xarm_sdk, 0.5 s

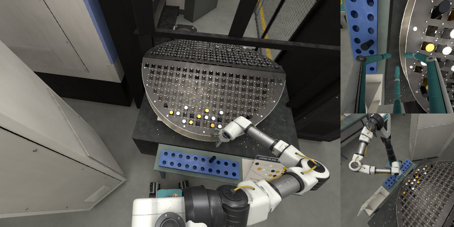R 429 -370 242, 19 -5 -98, 82 -55 18, 43, tips 0 -27 200, 24 14 200, -24 14 199. Base. Camera 40 -14 1363, 48 -1 -88, -4 -100 -1
arm.set_servo_cartesian([428.7, -369.9, 242.1, 169.3, -3.9, 56.8])
arm.set_gripper_position(207)
arm.move_thumb(0.0, -27.4, 199.6)
arm.move_index(24.1, 14.0, 199.6)
arm.move_middle(-24.0, 14.1, 198.9)
base.move(0.0, 0.0, 0.0)

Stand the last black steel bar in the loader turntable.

arm.set_servo_cartesian([328.9, -340.5, 188.6, 180.1, 0.2, 63.2])
arm.set_gripper_position(210)
arm.move_thumb(0.0, -28.4, 199.6)
arm.move_index(24.0, 14.6, 199.6)
arm.move_middle(-24.0, 14.0, 199.0)
base.move(-0.1, 0.1, 0.0)
